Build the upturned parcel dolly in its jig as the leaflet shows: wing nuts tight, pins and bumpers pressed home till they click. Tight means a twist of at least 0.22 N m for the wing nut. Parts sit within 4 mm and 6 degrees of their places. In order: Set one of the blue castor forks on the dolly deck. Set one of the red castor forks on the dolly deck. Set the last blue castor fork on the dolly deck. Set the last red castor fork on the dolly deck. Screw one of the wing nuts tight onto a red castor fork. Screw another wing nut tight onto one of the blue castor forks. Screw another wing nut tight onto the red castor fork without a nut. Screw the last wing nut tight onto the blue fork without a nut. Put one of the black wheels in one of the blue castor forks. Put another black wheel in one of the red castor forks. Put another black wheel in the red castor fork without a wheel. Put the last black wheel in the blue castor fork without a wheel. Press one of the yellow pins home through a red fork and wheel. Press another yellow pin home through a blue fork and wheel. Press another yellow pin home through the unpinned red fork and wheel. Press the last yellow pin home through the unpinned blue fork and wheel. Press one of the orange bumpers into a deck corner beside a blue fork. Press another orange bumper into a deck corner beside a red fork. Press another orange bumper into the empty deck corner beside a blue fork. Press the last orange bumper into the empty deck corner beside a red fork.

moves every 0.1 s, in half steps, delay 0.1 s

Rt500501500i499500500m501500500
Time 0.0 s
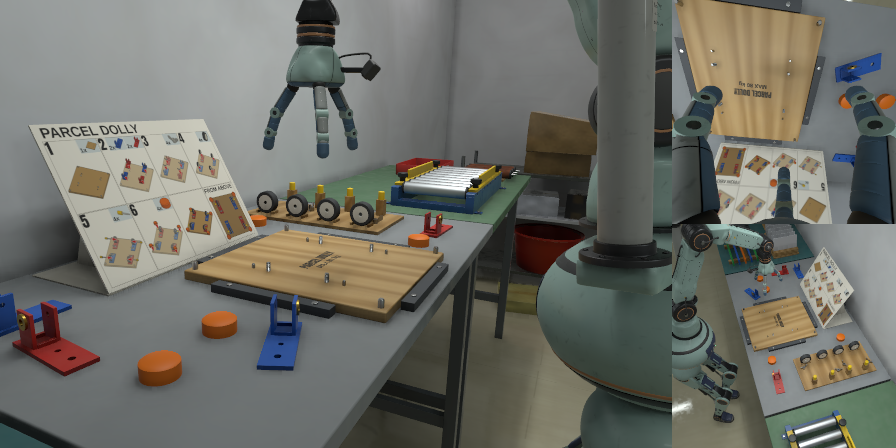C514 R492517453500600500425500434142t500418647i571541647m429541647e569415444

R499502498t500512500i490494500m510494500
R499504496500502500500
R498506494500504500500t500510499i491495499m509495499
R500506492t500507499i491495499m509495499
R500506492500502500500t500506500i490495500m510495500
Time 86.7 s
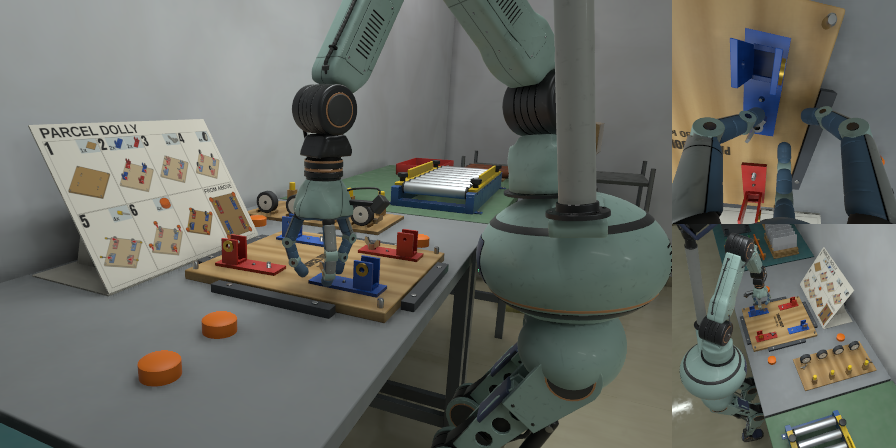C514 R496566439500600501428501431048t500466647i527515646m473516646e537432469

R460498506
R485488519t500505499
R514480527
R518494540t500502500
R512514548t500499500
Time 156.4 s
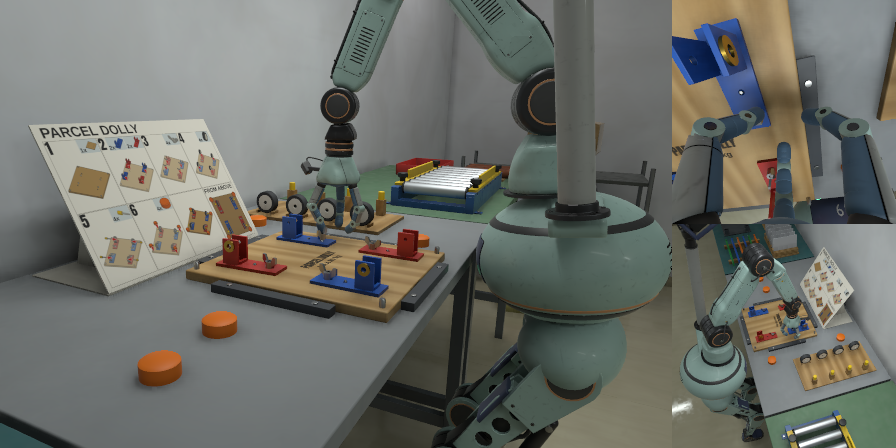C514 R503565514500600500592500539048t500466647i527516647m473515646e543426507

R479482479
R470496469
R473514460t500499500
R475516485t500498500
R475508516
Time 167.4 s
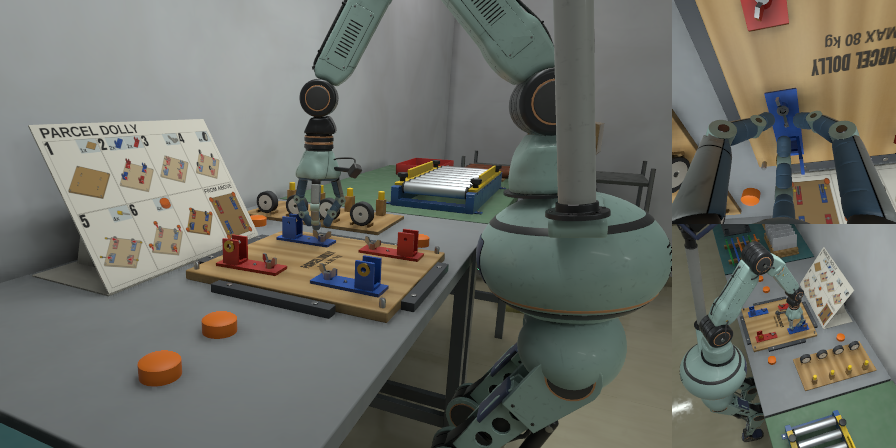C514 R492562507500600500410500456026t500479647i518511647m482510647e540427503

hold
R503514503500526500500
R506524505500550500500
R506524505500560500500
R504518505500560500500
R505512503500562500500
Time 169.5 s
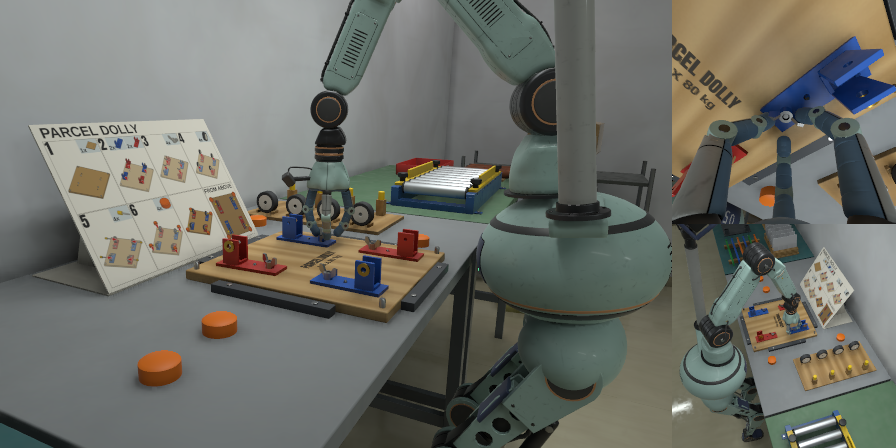C514 R498567507500600500512500599029t500480647i524510648m482510647e539428504

R498500501500498500500t500498500i488501497
Ri486501497
Rt500498500i485501496
Rt500498500i485501496
Ri484502495
Ri483502495
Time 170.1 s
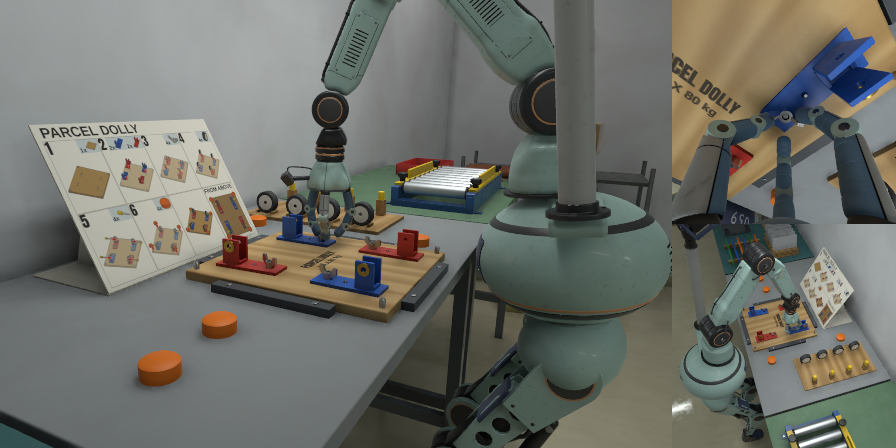C514 R498567506500600501518499598029t500479646i524510648m482510647e539428503

R499500502500486500500i482502495
R499500504500466500500i481502495
R499500504499456498500t500498501i482502494
R499498504499458498500i484502494
R503488503500470500500
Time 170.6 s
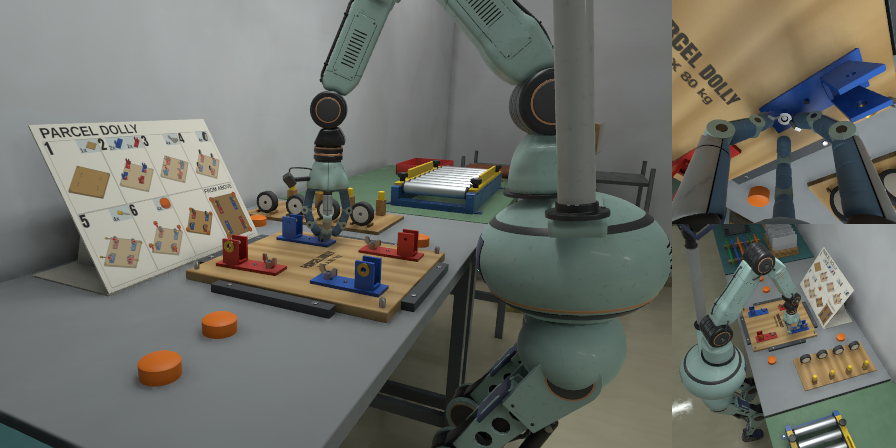C514 R496567507500600501492499600027t500478646i517511647m482510647e539428504

R505474503500486500500t500497500i490502495m498501500
R506460513499490498500t500493500i497504496m493504500
R507450529499484498500t500494500i500505497
R504452555500470500500i511501503
R506462582500458500500i513499504
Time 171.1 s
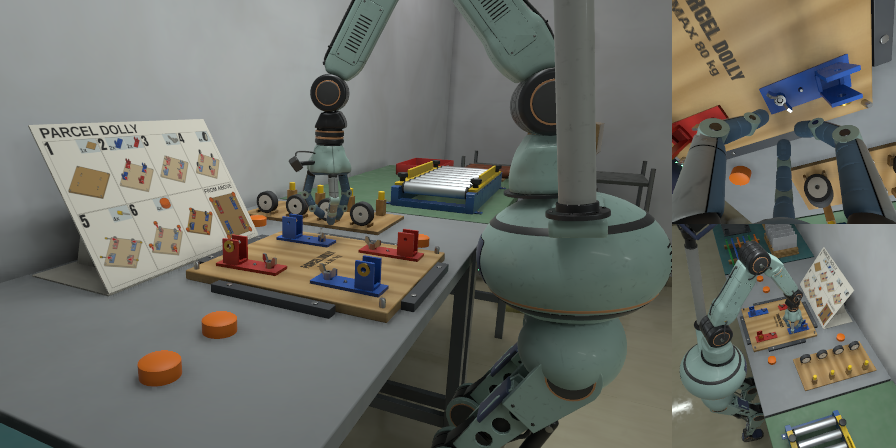C514 R497558512500600500473500596035t500471647i512517642m476514647e544424505

R507478602500450500500i511498504
R508490617500444500500
R509496622501442498500i503499501
R509496627502440499500
R509498614502446499500
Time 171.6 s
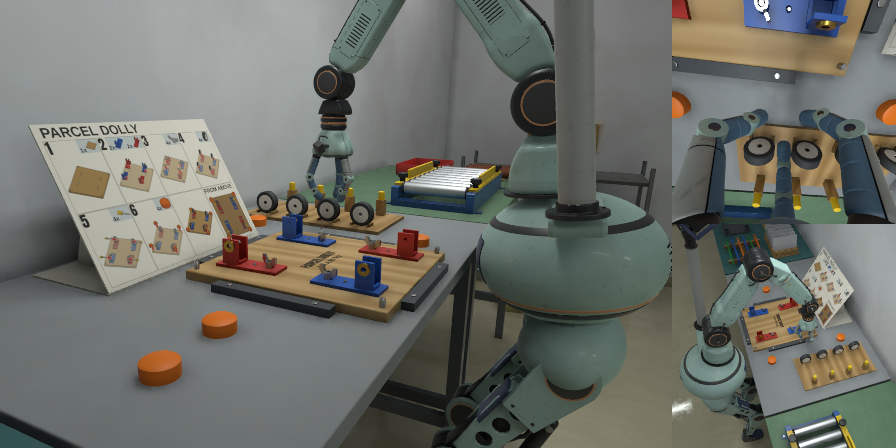C514 R499553542500600499431501572042t500471647i524514647m475514647e549424515

R509498600502454499500
R506498577502464499500
R502498549502476499500
R501500525502486499500
hold
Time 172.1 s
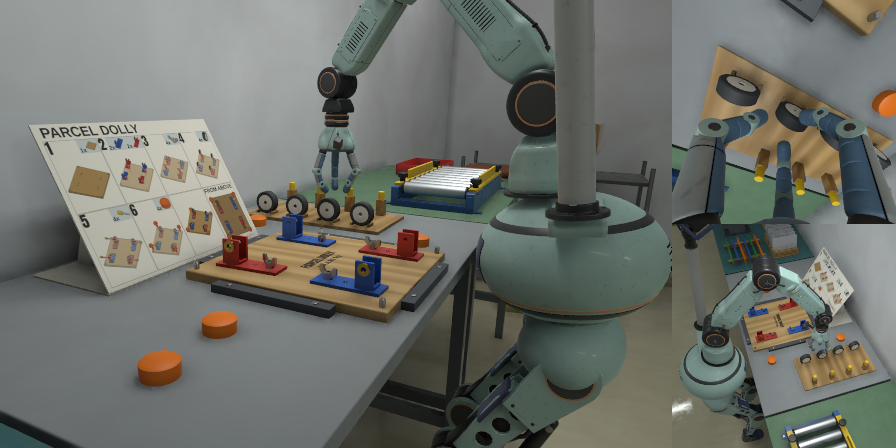C514 R501553563500600499410501544042t500471647i525514647m475514647e549428526

hold
hold
hold
R501504502
R501512502
R499524502
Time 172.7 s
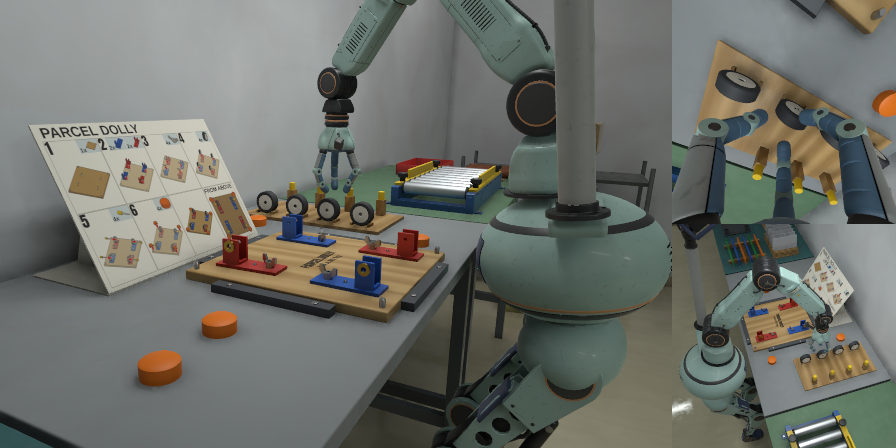C514 R501553564500600500410500543042t500471647i525514647m475514647e549428526

R499530502498498501500t500506500i495497500m505497500
R501530502
R502524499t500506500i495497500m505497500
R501518498t500506500i495497500m505497500
R500510500t500506500i495497500m505497500
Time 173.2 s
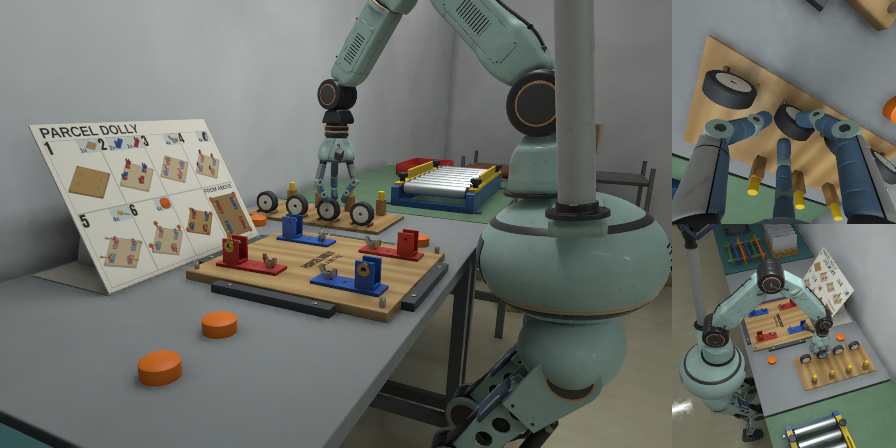C514 R501560564500600499410501543031t500476647i520512647m479512647e546432529

Rt500506500i495497500m505497500
Rt500506500i495497500m505497500
Rt500506499i499500499m501500499
Rt500506500
Rt500505500
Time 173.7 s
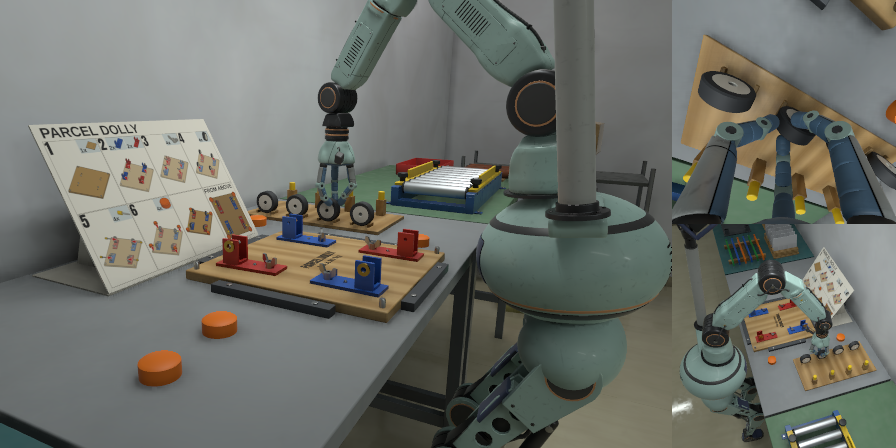C514 R501561564500600499410500543019t500486647i517508648m483509648e545433530

Rt500505500
Rt500505500
Rt500502498i495498498m504498498
Rt500505496i490495495m510495495
R498500501t500509494i485492493m515492493
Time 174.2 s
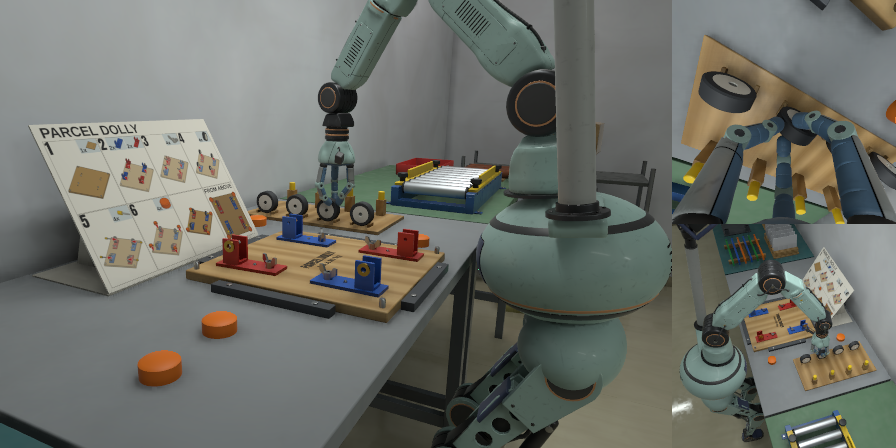C514 R501561564500600499410500543016t500491646i517509647m483510646e545433530

Ri486492493m515492493
Rm514494493
R500498500t500506497i486494493
R499488498i485495493
R498474492m514495493
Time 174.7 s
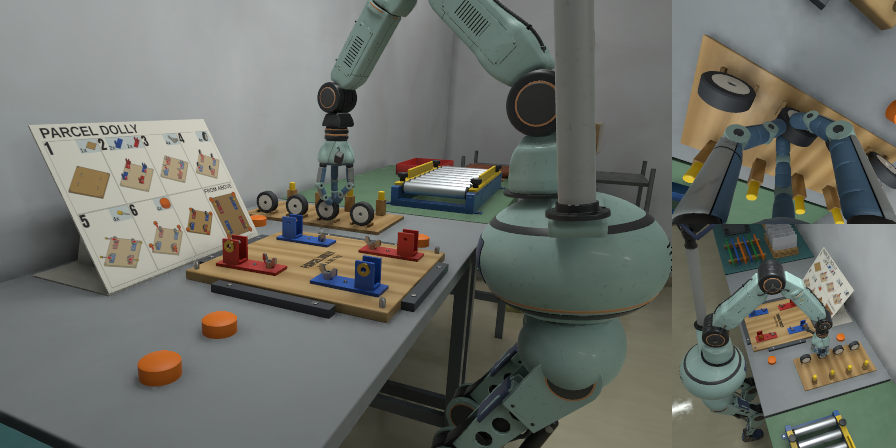C514 R501561564500600499410500543012t500494645i516507646m484508646e545433530

R491460476
R484454453
R474456426
R467462403
R461468391
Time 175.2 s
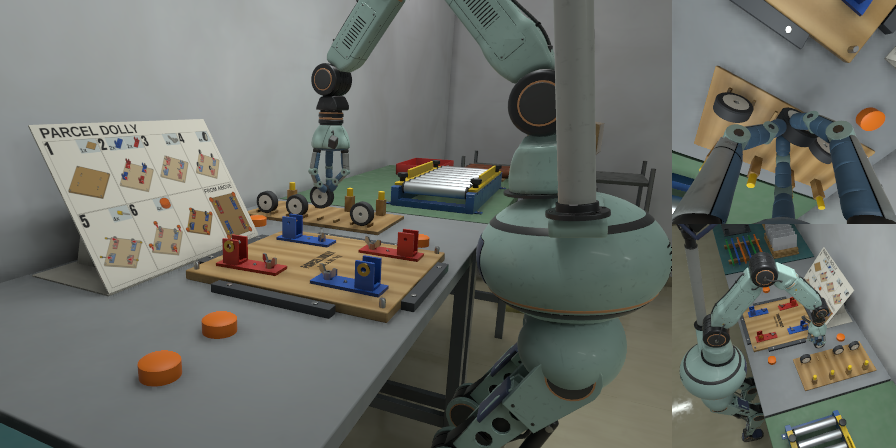C514 R496550551500600500410500543011t500494644i516508646m484508646e548426522

R459472385t500505498m515496493
R459476385
R462478388i484495493
R468486405
R473496423i484496492m515495493
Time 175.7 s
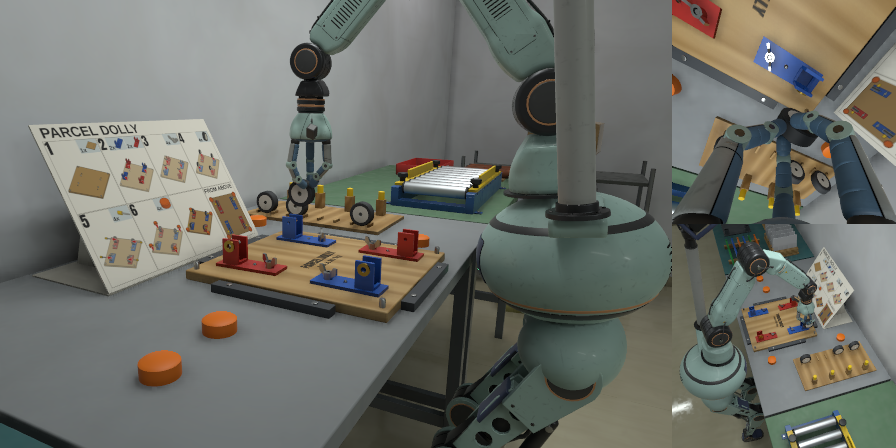C514 R486543521500600500410500543012t500494645i516508646m484509646e548422508

R483506451i483496492
R490510474t500504498
R495506491i484496492m516496493
hold
Rm516496492
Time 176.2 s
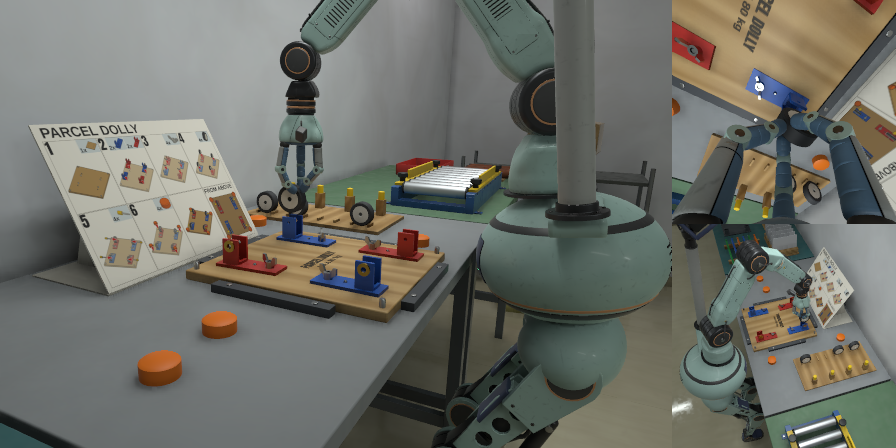C514 R483545511500600500410500543012t500495645i515508646m484509646e546423503

hold
Rt500503498
hold
hold
R502502499
R502504499t500503499
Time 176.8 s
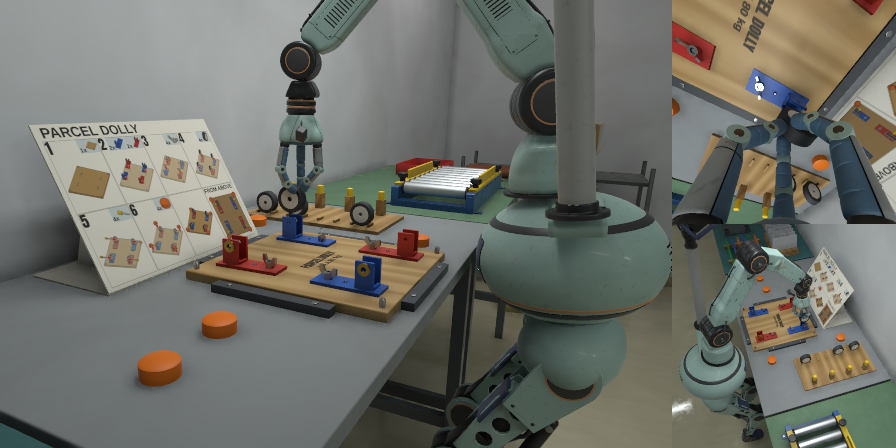C514 R483545511500600499410500543012t500494645i516508646m484509646e546423503

R502506501499500502500
R502506501497502503500
R502508501i483496492
R500510500
R498510501
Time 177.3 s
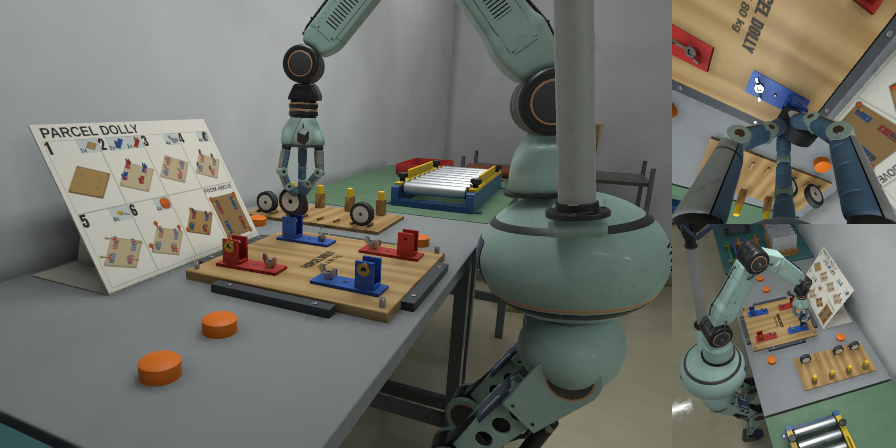C514 R483546511499600498410500544012t500494645i515508646m484509646e546423504

R498510501t500502499
R500512500i483496491
R502512499
R500510500
R500510500
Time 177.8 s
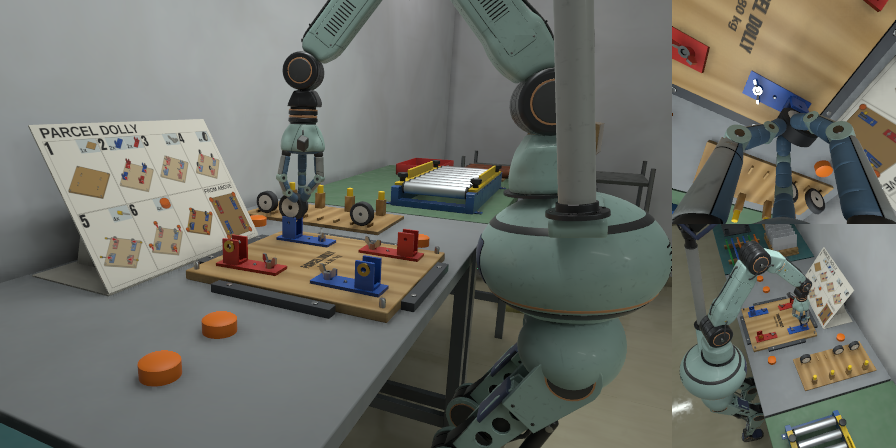C514 R483549511499600498410500544012t500494645i515508646m484509646e544424504

R500510500t500501499m517497492
R500510500
R500510500
R500512500
R500512500
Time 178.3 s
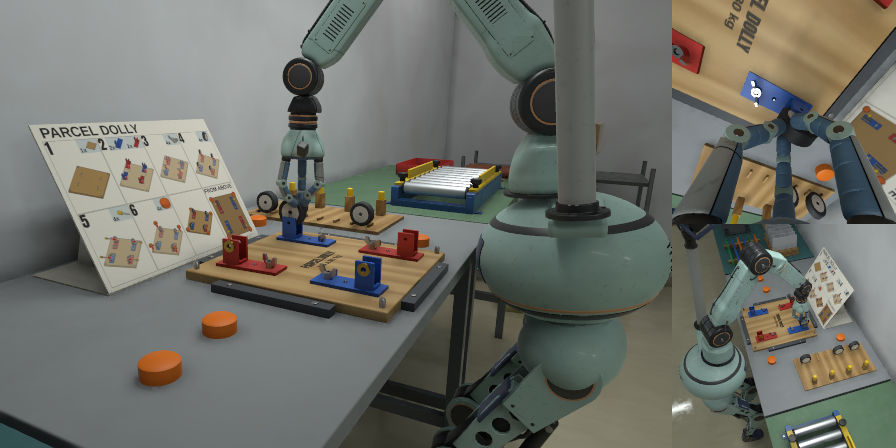C514 R483552511499600498410500544012t500494645i515508646m484509646e542426505

R500510500
R500510500
R500510500
R500510500
R500510500
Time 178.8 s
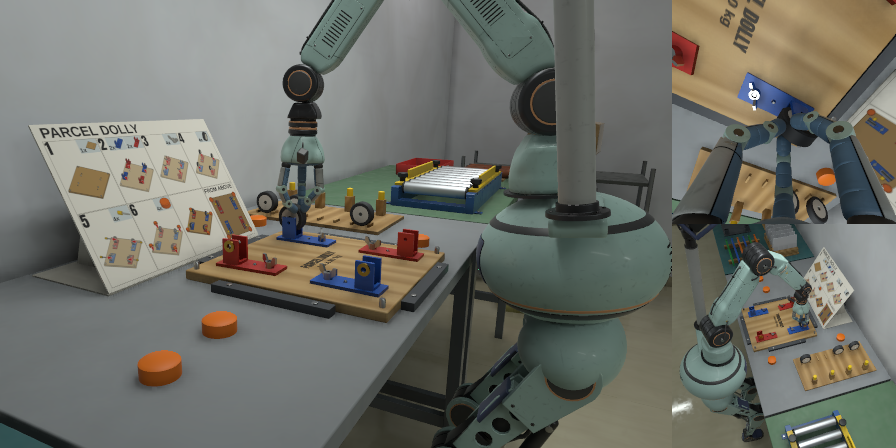C514 R483555511499600498410500544012t500494645i515508646m484509646e540427505

R500512500
R500512500
R500508500
R500498500
hold
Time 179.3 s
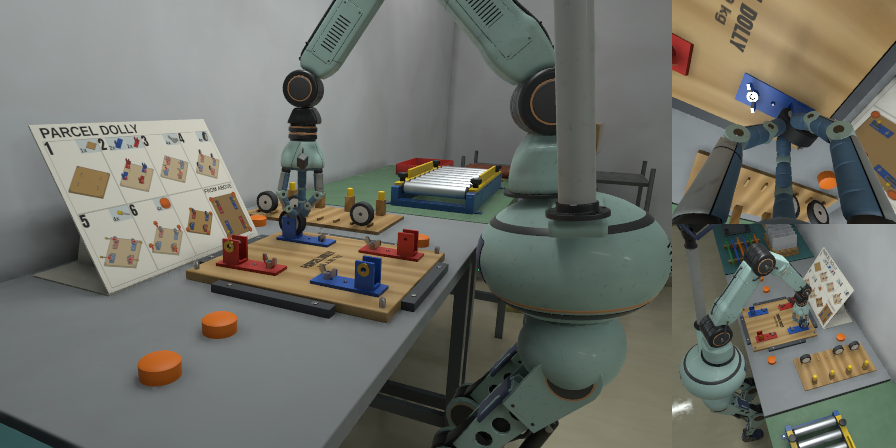C514 R483558511499600498410500544012t500494645i516508646m484508645e539428505

R500500500
hold
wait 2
Rt500501500i489498496m510498496
R502500499500498500500t500501500i498500499m502500499
Rt500498500i501501500m499501500
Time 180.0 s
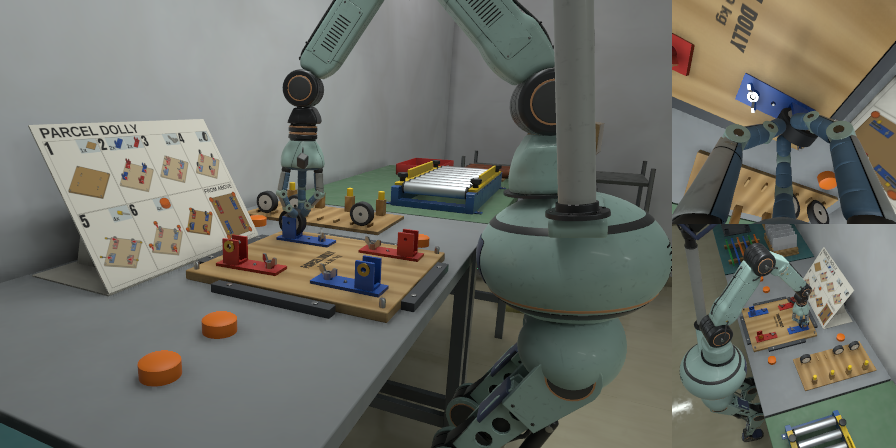C514 R483558511499600498410500543013t500494645i516508646m484509646e539428505

R500496500t500496500i503502500m497502500
R500486500t500487500i506504499m493504500
R499474502t500492501i501501500m498501500
R500462513t500485501i508505500m491505500
R498456528t500488501i505504500m494503500
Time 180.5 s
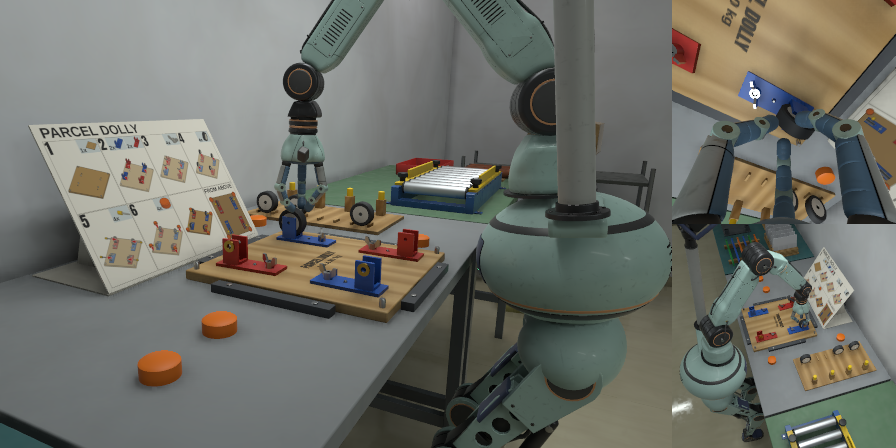C514 R483554511499600498410500543027t500484645i521511646m479512646e541427505

R497462553i504503500m497502500
R496478578502500499500t500495500
R494496598
R493508611
R493514617502500499500
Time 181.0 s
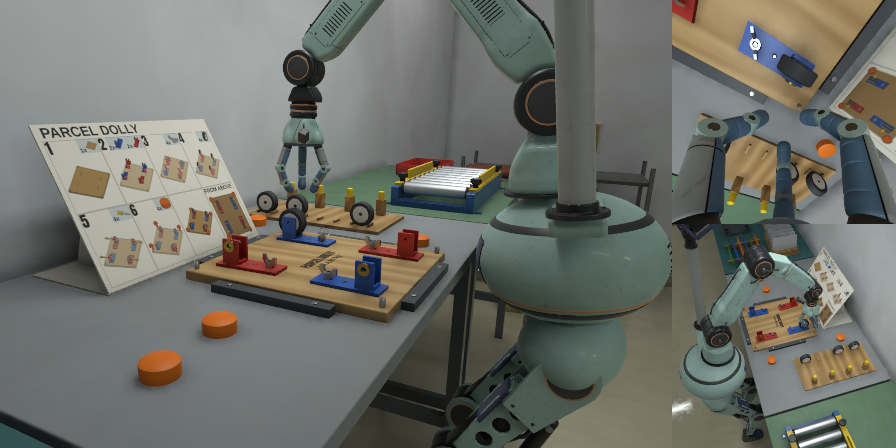C514 R482547531499600498410500543042t500472646i525515646m475514646e544425511

R494514614
R494516614m500500501
R493514611502500499500
R495512602
R497510587
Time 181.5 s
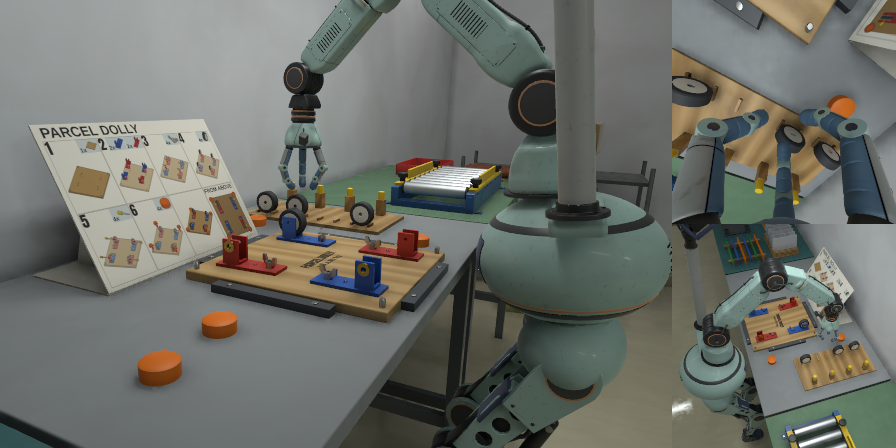C514 R480551562500600499410500543042t500471646i525515646m475514647e540435525

R497508561
R497506538
R499502517
hold
R500500500502500499500
